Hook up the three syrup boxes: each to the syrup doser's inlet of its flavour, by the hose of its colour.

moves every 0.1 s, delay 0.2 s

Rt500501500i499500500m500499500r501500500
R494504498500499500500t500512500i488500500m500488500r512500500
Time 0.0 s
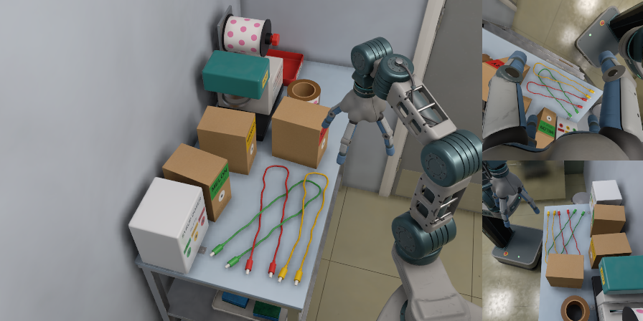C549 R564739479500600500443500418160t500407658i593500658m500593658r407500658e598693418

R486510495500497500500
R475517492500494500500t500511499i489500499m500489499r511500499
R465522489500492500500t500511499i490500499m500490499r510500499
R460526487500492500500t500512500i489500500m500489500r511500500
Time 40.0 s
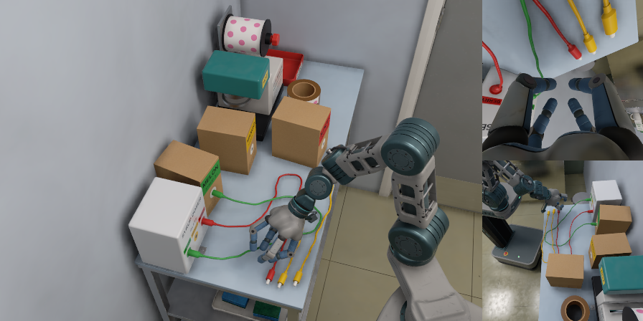C549 R503799429446577467496458409038t500471658i529500658m500528657r472500657e580697432

R525506501501481498500
R529509501501481497500
R530511500501481498500
R528512500501482498500
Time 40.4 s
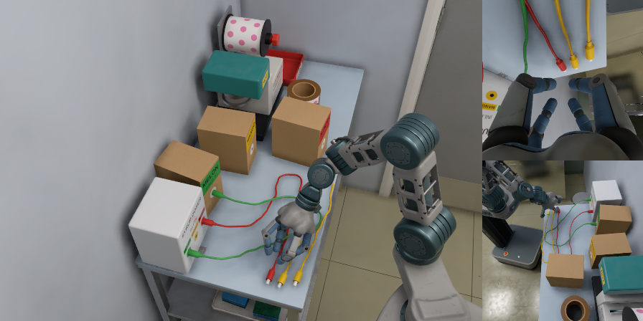C549 R514801428460579454520459411038t500471658i529500658m500528657r472500657e581699437

R522510500500486498500
R515508500500490498500
R508505500500494499500
hold
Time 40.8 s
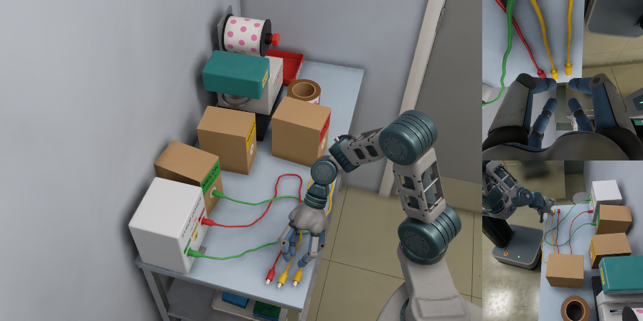C549 R525805428473581447539459418038t500471658i529500658m500528657r472500657e581701441

hold
hold
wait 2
R499504497497500501500
R498509494494500502500
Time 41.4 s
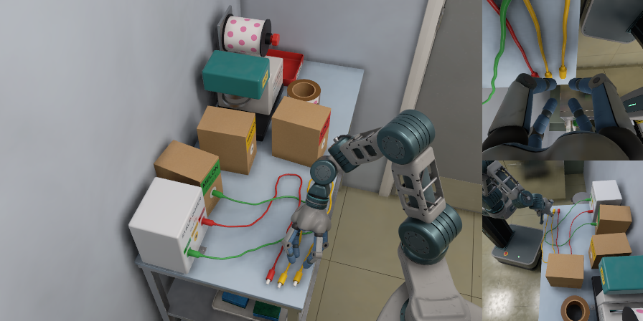C549 R526806428476581446541459419038t500471658i529500658m500528657r472500657e580701442

R496514492490500504500
R495516491488500505500
R496517492490500504500
R498516495494500503500
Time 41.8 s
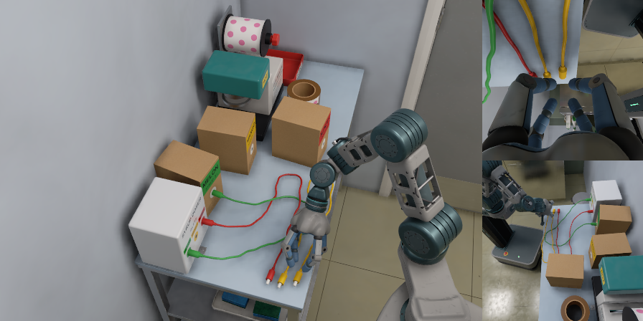C549 R525810425473574438543452424038t500471658i529500658m500528657r472500657e575708450

R499516497
R500515499t500505500i495500500m500496501r504500501
R500510499
R500505500t500505500i495500500m500496500r505500500
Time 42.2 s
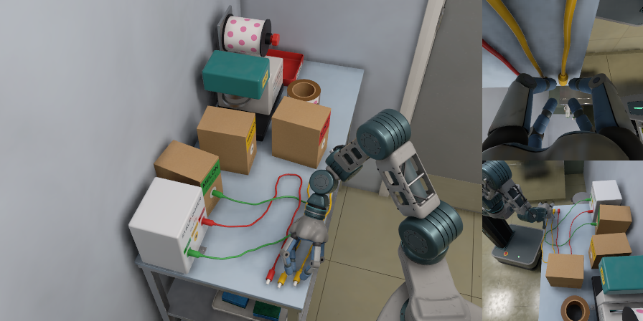C549 R524817423470567433545448428038t500471658i529500658m500528657r472500657e571714456

R500502500t500504499i494500498m500494498r506500498
R500502500t500511496i484500493m500484493r516500493
R500502500t500521489i469500482m500470483r530500482
Rt500529482i458500470m500463473r538500472
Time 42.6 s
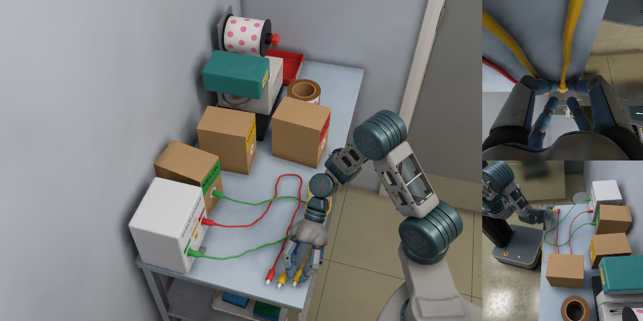C549 R524819423470568433545448428022t500478657i522500657m500519655r481500656e571715456

R500501500m500473479r527500479
Rt500522487i466500478m500481487r519500487
Rt500516492i474500485m500489493r511500493
Rt500518490i471500483m500486491r514500491
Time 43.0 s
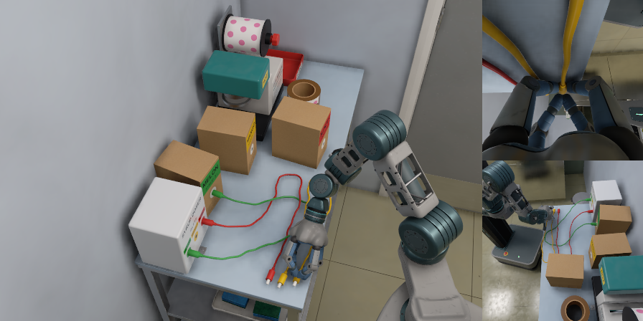C549 R524820423470568433545448428010t500480656i521500656m500509650r492500650e571715457

Rt500522488i467500479m500481487r519500487
Rt500525485i462500474m500477483r523500483
R500498500t500529481i457500467m500472477r528500477
R500488501t500532479i454500462m500469473r531500473
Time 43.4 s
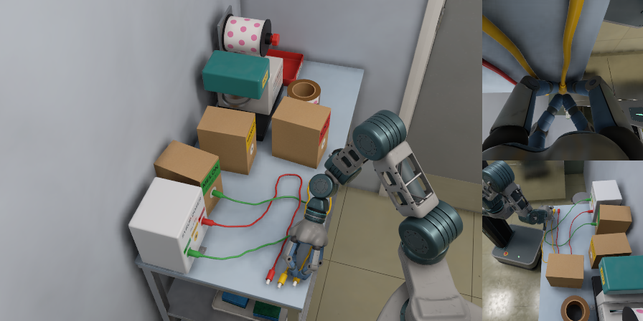C549 R524820423470568433545448428010t500480656i521500656m500509651r491500651e571715456

R501475503t500528483i459500469m500474479r526500479
R501462510t500522487i465500477m500480486r520500486
R500457519501498499500t500517491i472500484m500487492r513500492
R498466533503495499500t500520489i469500481m500484489r516500489
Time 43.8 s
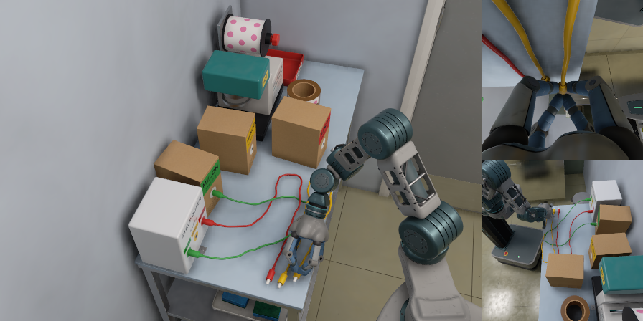C549 R524808426470568433545448427010t500480656i521500657m500509651r491500651e575709453

R495480545505492498500t500523487i464500477m500479485r521500485
R492495552505491498500t500526485i460500472m500475481r525500481
R489505553505491498500t500529482i457500467m500472477r528500477
R484507549505494498500t500531479i453500462m500468472r531500472
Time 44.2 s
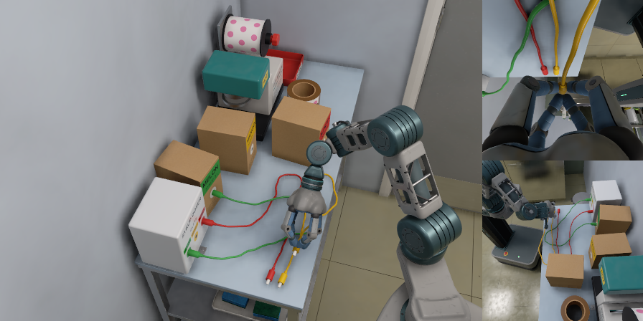C549 R523800442478573435551452429010t500480656i521500657m500509651r492500651e576710455

R480504543504499498500
R480501533503507499500i454500462
R481499525501515500500
R480495519500519500500
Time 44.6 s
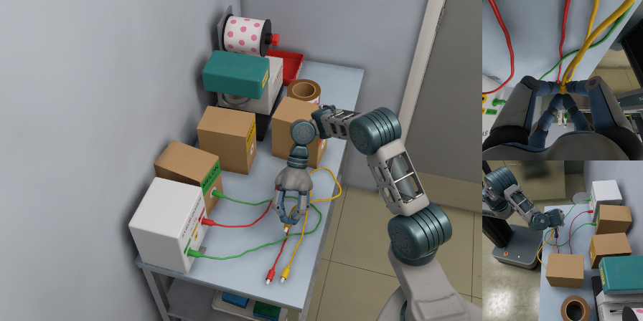C549 R516802461481577439550454427009t500480656i521500657m500508651r492500651e569719464

R478494518500520500500
R476493516501520500500
R477492515501520500500t500528482i457500467m500472477r528500477
R478492516500519501500t500531480i454500462m500469473r531500473
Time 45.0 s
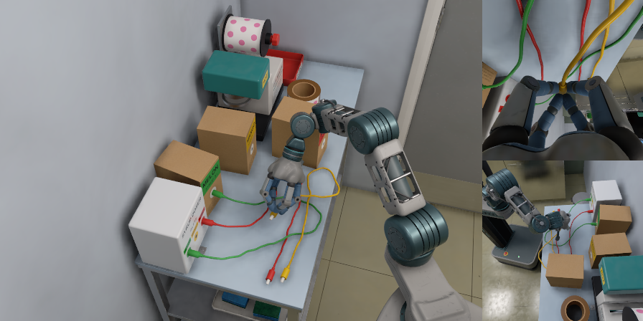C549 R506800470463577448524455414009t500480656i521500657m500508651r492500651e569719464

R480493517500519501500m500469472
R484494519500520500500t500529481i456500465m500471475r529500475
R488494519501520500500t500530481
R492496518506517502500t500531480i454500462m500469473r531500473
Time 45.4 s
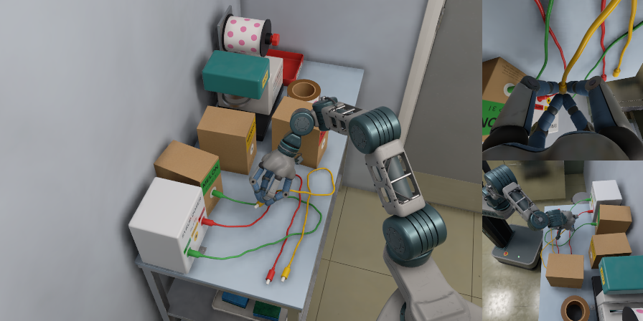C549 R499797476451577459503454411009t500480656i521500657m500508651r492500651e569716462

R496498516511515504500
R500499515514513505500
R503499517514513504500
R505500519514514504500
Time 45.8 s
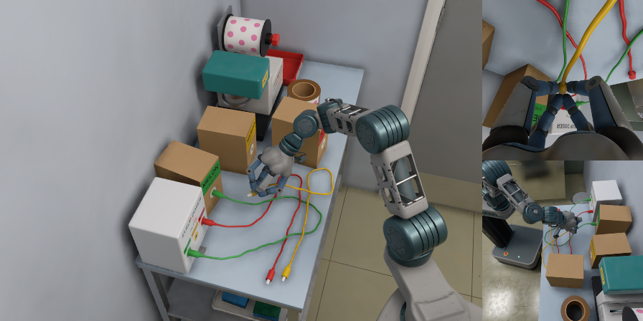C549 R496796484440578481484465408009t500480656i521500657m500508651r492500651e573708454

R507501519514514504500
R509502519514513504500
R510503520514513504500
R510503521514513504500
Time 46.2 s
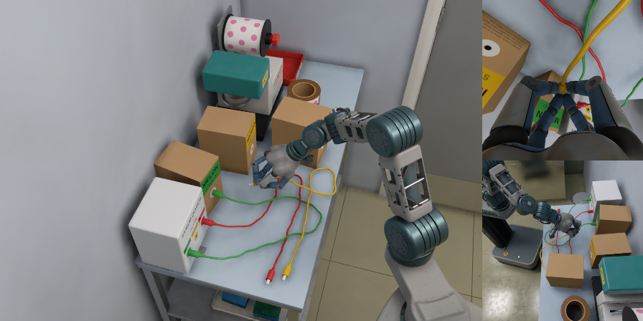C549 R499797493435575509467483407009t500480656i521500657m500508651r492500651e576702446

R510503520514513504500
R510504521514514504500
R510503521514514505500
R509504521514514504500
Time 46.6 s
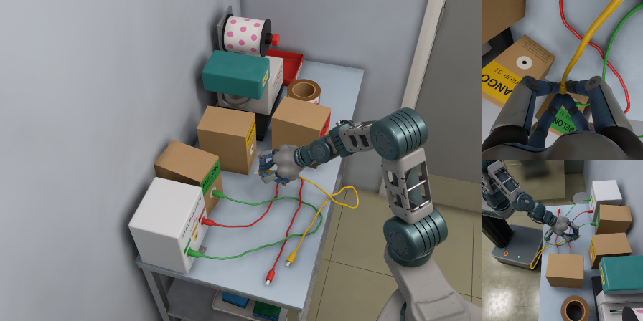C549 R504798503435567537450499414009t500480656i521500657m500508651r492500651e576701443

R509504521513513504500
R506505521512512504500
R504506523511511504500
R497510528
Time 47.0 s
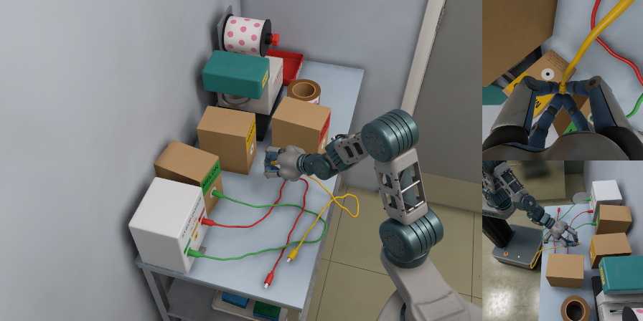C549 R508799514441552562433512427009t500480656i521500657m500508651r492500651e570703444

R492513533
R489512529500501500500
R486508518
R489503507
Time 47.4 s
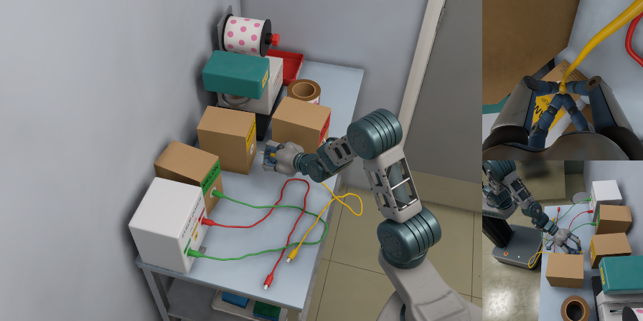C549 R506804525443549566430514430009t500480656i521500657m500508651r492500651e565709453

hold
Rt500527484i458500469m500474479r526500479
R500500500t500522488i465500477m500480486r520500486
Rt500517492i472500484m500487492r513500492
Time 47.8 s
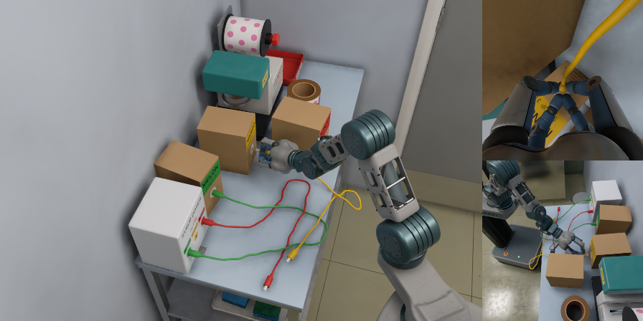C549 R503804527443549566430514430009t500480656i521500657m500509651r492500651e563711454

Rt500514493i476500486m500491494r509500494
hold
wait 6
R495500501501499499500
R491500503
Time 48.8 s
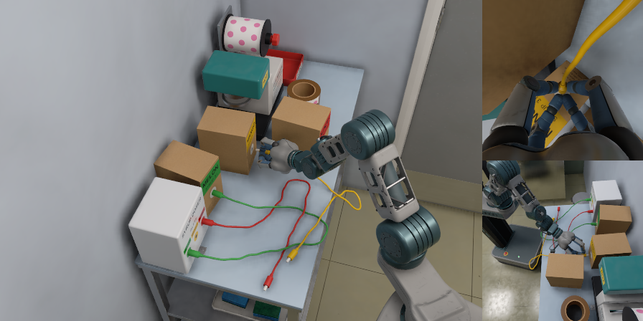C549 R503805527443549566430514430011t500479656i521500657m500510652r491500652e563711454

R490500503
R491499503
R491499502
R492500502
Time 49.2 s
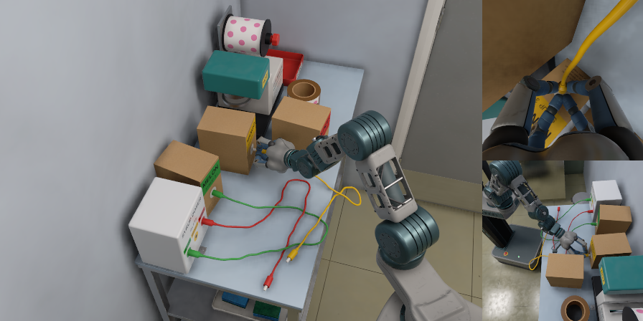C549 R500804528443549566431515429011t500479656i521500657m500510652r491500652e561712454

R493499501t500518491i470500482m500485490r515500490
Rt500522488i466500478m500481486r519500486
Rt500524486i461500474m500477483r523500483
Rt500527484i458500469m500473479r527500479
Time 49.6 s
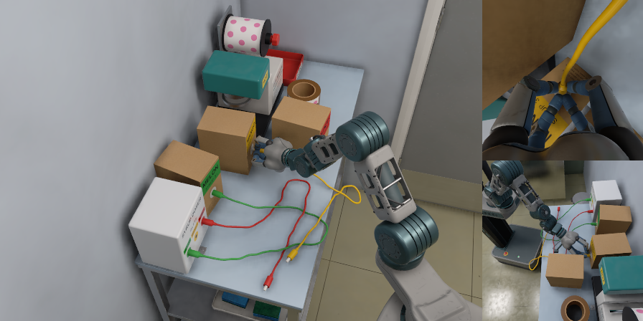C549 R499805529444550566430515430010t500480656i521500657m500509651r491500651e560712454

Rt500531479i453500461m500468472r531500472
hold
R497500500
Rt500530480r531500473
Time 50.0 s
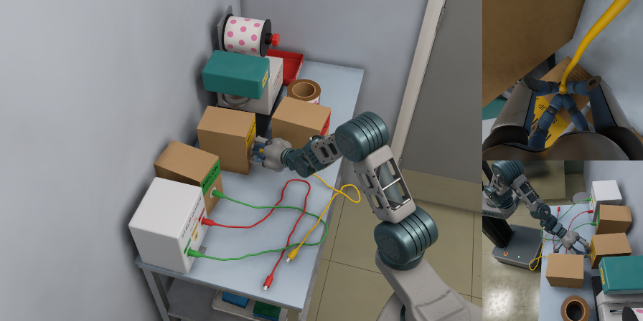C549 R498805529444550566430515430009t500481655i521500657m500509651r492500651e559713454

hold
R497499500500499500500
hold
hold
R488500502
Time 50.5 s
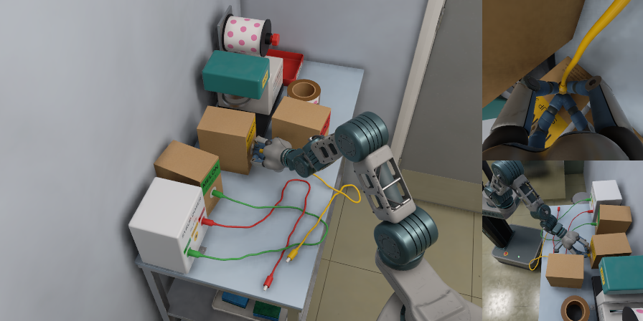C549 R498805529444550566431515430009t500481655i521500657m500509651r492500651e560713454

R480500504
R480499503
hold
R490499500
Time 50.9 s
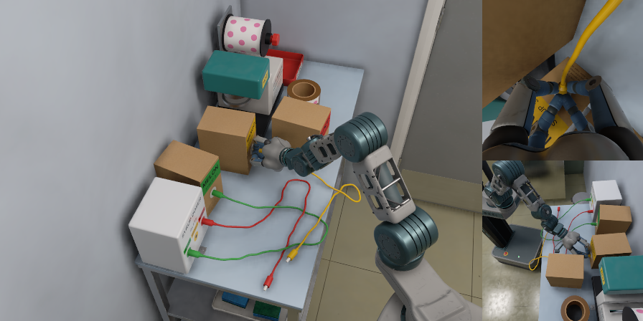C549 R497805530445551566430515430009t500481655i521500656m500509651r492500651e558714454

R494499498
R495499498
R497499498
hold
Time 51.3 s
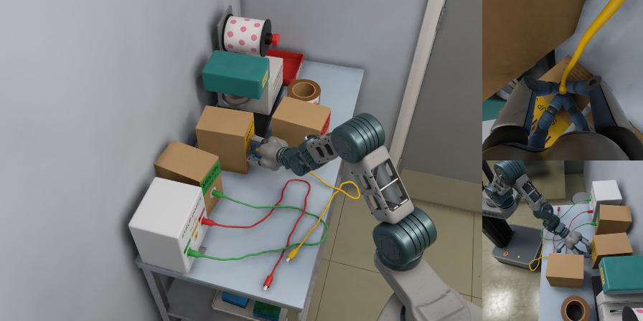C549 R495805530444550566430515430009t500481655i521500656m500509651r492500651e557714453

R497499499
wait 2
R499499498
R501499498
hold
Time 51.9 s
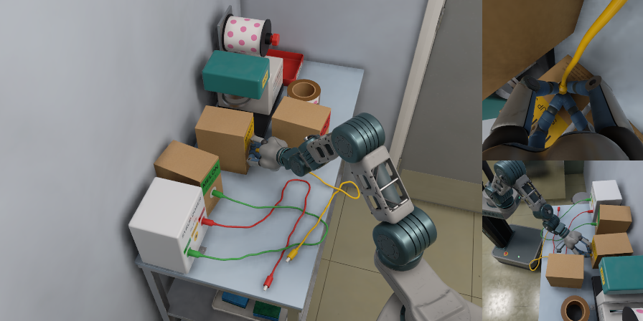C549 R495805530444550566431515429009t500481655i521500657m500509651r492500651e558714454

hold
R501499499
hold
hold
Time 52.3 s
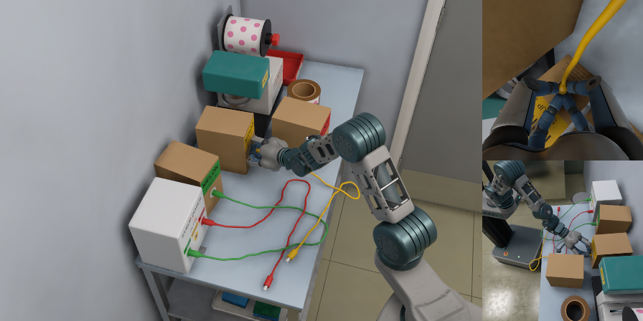C549 R495805530443550566431515429009t500481655i521500657m500509651r492500651e558713454

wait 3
Rt500516491i473500484m500483488r517500488
R500500500t500499500i499500500m500499500r499500500
Rt500498500i502500500m500502500r498500500
Rt500497500i503500500m500504500r497500500
Rt500494500i506500499m500510501r490500501
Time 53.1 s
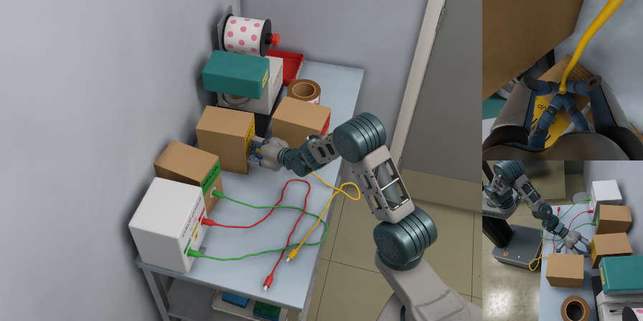C549 R495804529443550566431515429013t500479656i523500657m500510652r490500652e558713454

Rt500491501i507500500m500513504r486500504
Rt500490501m500513504r486500504
Rt500497501i502500500m500514505r486500505
Rm500514505r486500505
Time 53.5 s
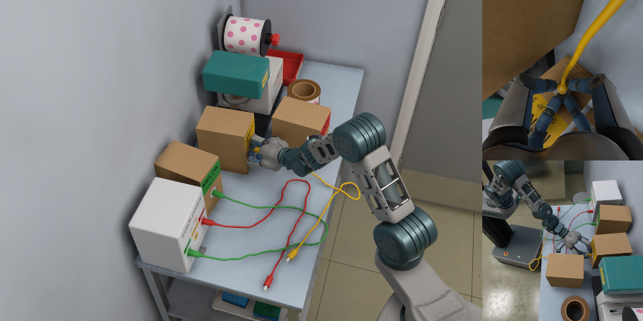C549 R496805530444550566431515429029t500471656i530500657m500519653r481500653e558713454

Rt500502501m500515505r485500505
Rm500515504r485500505
R496499499m500515504r485500505
R497499499m500514504r485500505
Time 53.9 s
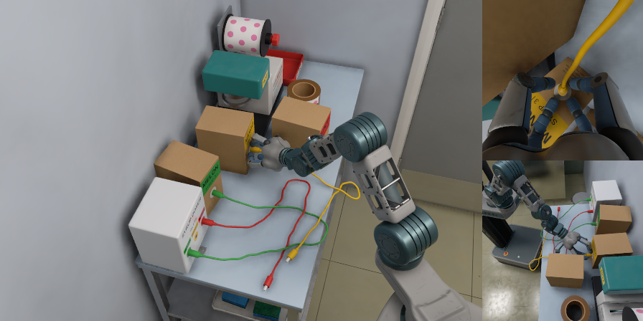C549 R497805530444550566431515430038t500469657i531500657m500526656r475500655e559713454

R498499498r485500505
R504496496t500503499i498500499m500500501r499500500
R514492495t500509497i489500496m500487496r512500496
R524484492t500514494i479500491m500475489r524500489
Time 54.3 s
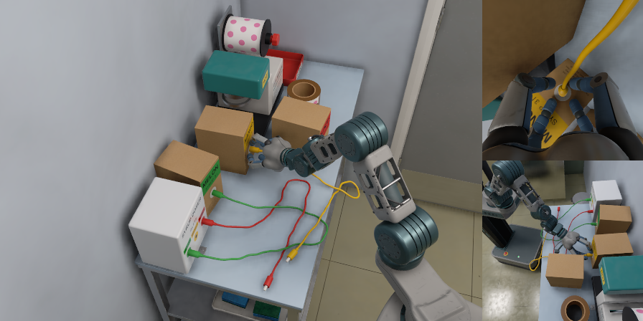C549 R498805529444550566431515429045t500469658i530500657m500534658r469500658e560712454

R528473488499499500500t500515493i477500489m500473487r526500487
R523474480496495498500t500493503i508500504m500507503r492500503
R516486472493490496500
R512498465490486494500
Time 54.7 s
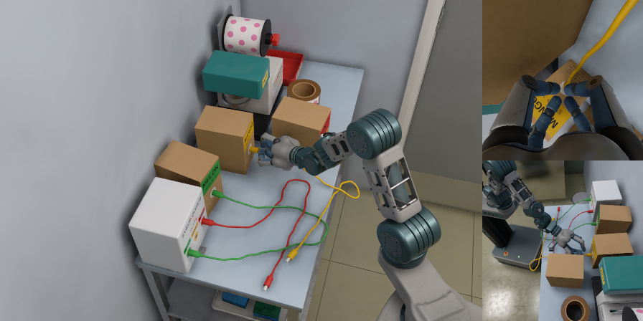C549 R507796524443550565432514428008t500485651i511500649m500512649r489500649e571704447

R511503459489485494500
R510504458489485494500
R508504463489485494500
R507503466489484494500
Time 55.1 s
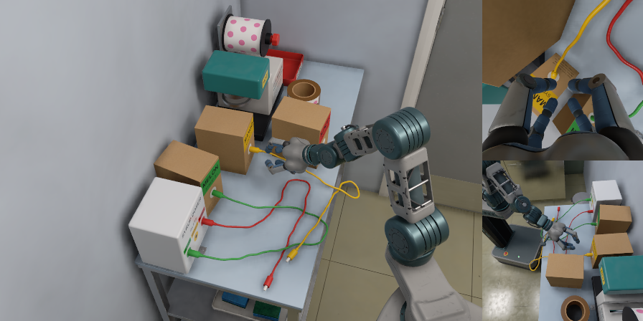C549 R512796509437563546447509416038t500471657i528500657m500528657r472500657e581699442

R508502464489484494500
R509502461489484493500
R509503460489484493500
R509504461489485493500
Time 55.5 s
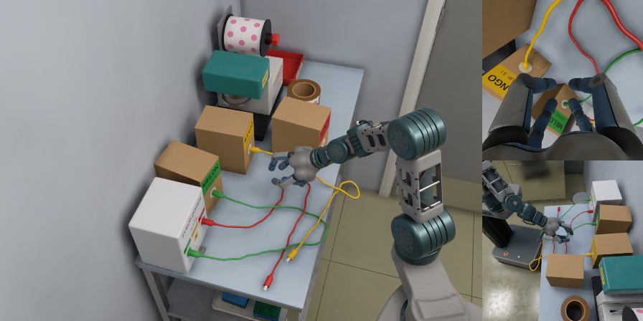C549 R515797493435573522467499406038t500471657i528500657m500529657r472500657e587698440

R509504461488485494500
R509503462488484494500
R508503466489484493500
R507505466489485493500
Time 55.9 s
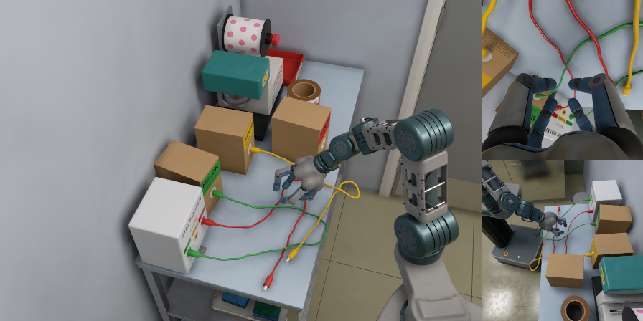C549 R519799476440580496487485402038t500471657i528500657m500529657r472500657e589698440

R507508462489485494500
R509510460490486494500
R509512460490486494500
R507512466491488495500
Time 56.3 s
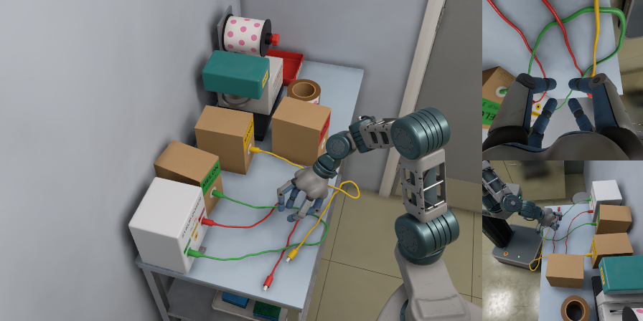C549 R522801460451582472506471405038t500471657i528500657m500529657r472500657e586699442

R505510476493491496500
R504505486496495498500
R501502494
hold
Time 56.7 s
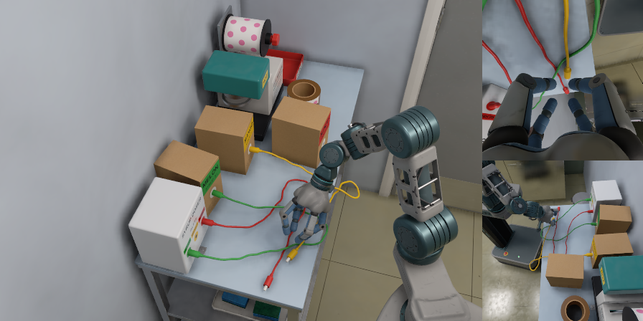C549 R525806447462581456518459410038t500471657i528500657m500529657r472500657e583701445

hold
hold
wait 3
R501509494503500497500t500497500i504500500m500504500r496500500
R502518489505499495500
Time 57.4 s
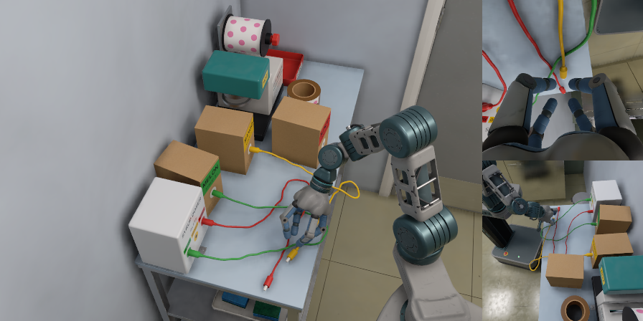C549 R525806446462581455518459411038t500471657i528500657m500529657r472500657e582701445

R502521488506499495500t500497500m500503500
R502520492505500496500
R501517495
R499515498
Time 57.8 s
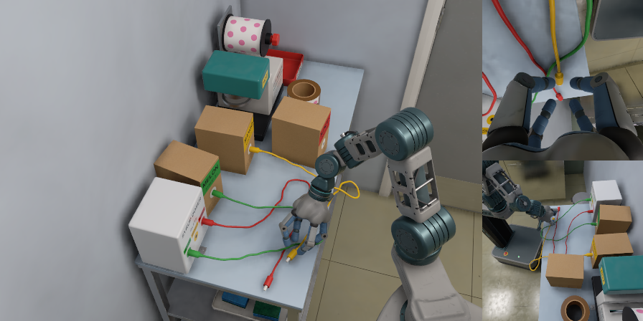C549 R526813442468586460517463408045t500468657i532500657m500532657r468500657e578701443

R496510503
R493504506
R491501507
R490498508
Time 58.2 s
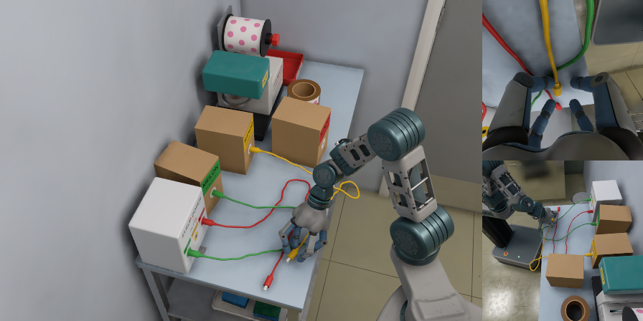C549 R525819442469587461516464408045t500468657i532500657m500532657r468500657e575703446

R494491505
R498485502t500503500i497500500m500497500r503500500
R502483499497500502500t500508497i488500496m500487496r512500496
R504485499495500504500t500503500i497500500m500497500r503500500
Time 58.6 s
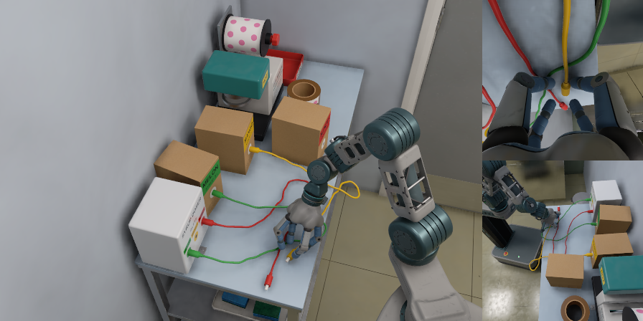C549 R522816445469587461516464408045t500468657i532500657m500532657r468500657e575703445

R505489499494500505500t500509496i486500494m500486494r514500494
R505491498495500504500t500497501i503500501m500502501r497500501
R502495499497500502500t500497502i504500502m500505502r496500502
hold
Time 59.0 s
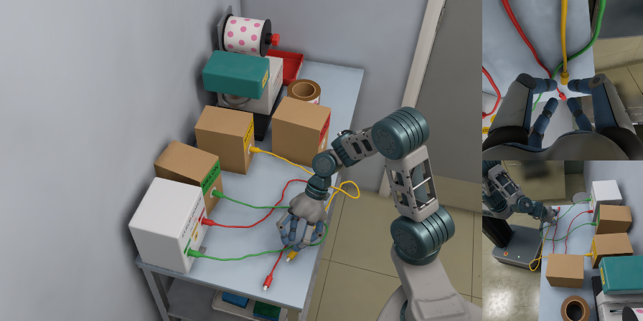C549 R523810444464582456518460410026t500476655i522500654m500522654r478500654e579702446

Ri504500502r496500502
hold
hold
hold
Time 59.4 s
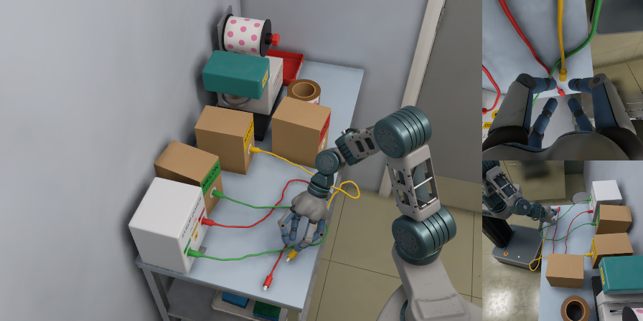C549 R524810444463581455518458411038t500471658i529500657m500529657r471500657e580702447

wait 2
R499508493
R497516487
R497519488500499500500
R498516493
R500513497499500501500
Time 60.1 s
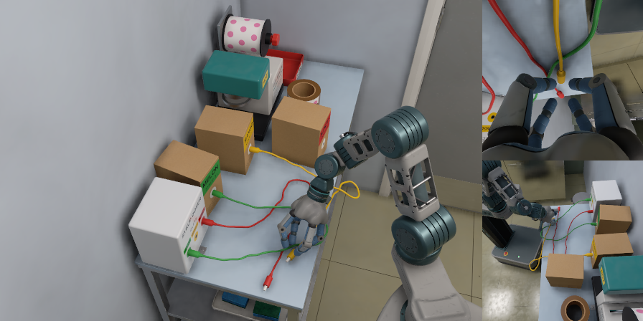C549 R523814440463581454519458411038t500471658i529500657m500529657r471500657e576704448

R501510499498500502500
R502505500498500502500
R502502500497500502500
R502501500496500502500t500499500
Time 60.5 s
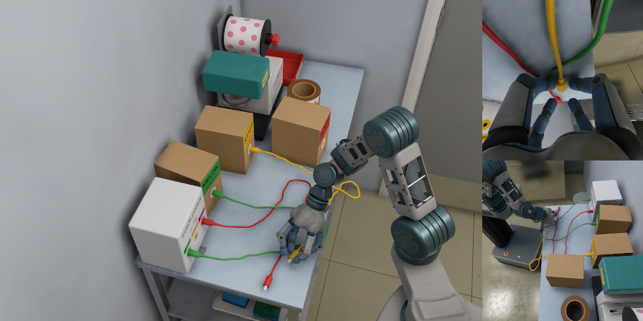C549 R523819439462579452520457412037t500472657i528500657m500529657r471500657e575707452

R502501500496500503500
R502501500496501503500t500498500
R502501500496501503500
R502501500496500502500
